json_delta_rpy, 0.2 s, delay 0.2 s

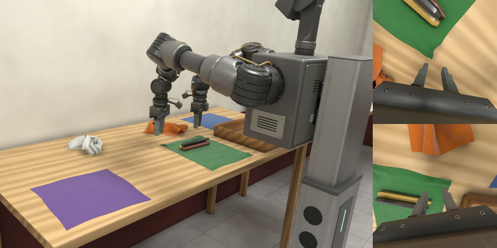R 599 -118 873, 0 0 -100, 41 -91 0, 35. L 619 113 873, 0 0 -100, -38 92 0, 33. Base. Camera -481 1079 1346, 67 -69 -28, -70 -71 7

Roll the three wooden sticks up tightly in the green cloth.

{"right": {"position": {"x": 4.2, "y": -5.5, "z": -10.0}, "rotation": {"roll": 0.0, "pitch": 0.1, "yaw": -6.9}}, "left": {"position": {"x": 0.0, "y": -8.6, "z": -9.9}, "rotation": {"roll": 0.0, "pitch": 0.1, "yaw": -6.9}}}
